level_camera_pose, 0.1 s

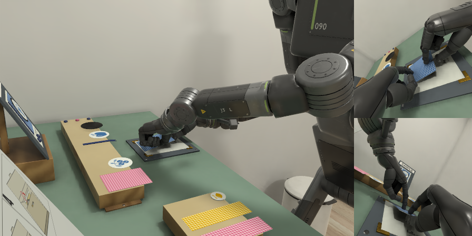R -17 371 923, -70 63 -35, -61 -77 -18, 0, tips 15 37 125, 17 52 125, 6 45 64, -10 43 57, -22 41 52. L -45 394 837, -10 99 10, 67 14 -73, 0, tips 33 -78 95, 29 -112 121, 5 -41 64, -10 -38 59, -22 -38 55. Base. Camera 402, 1 32 95, 100 -4 0
R496593481430563465439423482000t500500500i500500500m500500500r500500500l500500500 L489598459490599510567514427000t500500500i500500500m500500500r500500500l500500500 B500500500

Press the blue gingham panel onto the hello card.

R496592481430563465439423482000t501499499i500503500 L489600459492599509567512427000i500503501
